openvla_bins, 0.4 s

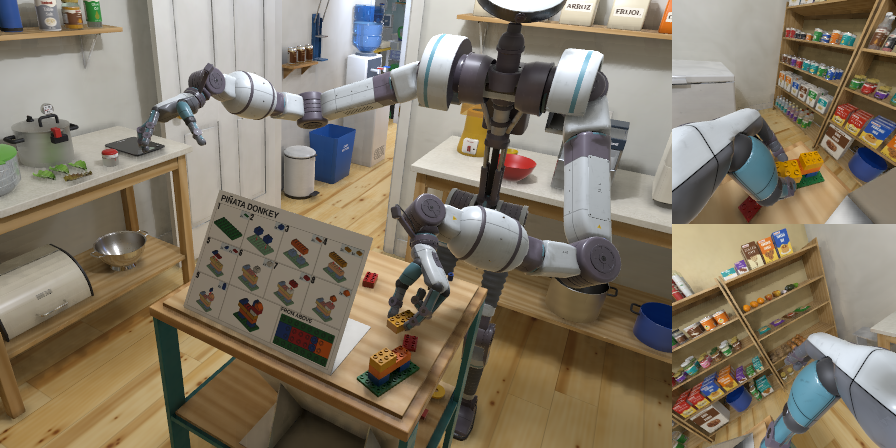R -435 -221 1322, 23 88 -41, -94 10 -32, 119, tips 21 -14 152, 30 130 154, 6 130 155. L 146 202 1063, -55 84 -3, -63 -39 67, 14, tips 21 -32 153, 23 -77 155, 9 -55 79. Base. Camera 1628, 6 -89 -45

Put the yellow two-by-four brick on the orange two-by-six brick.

128 128 128 128 128 128 255 128 128 128 128 128 128 128 128 128 126 153 110 128 126 126 0 128 128 128 128 128 128 128 128 128 128 128 128
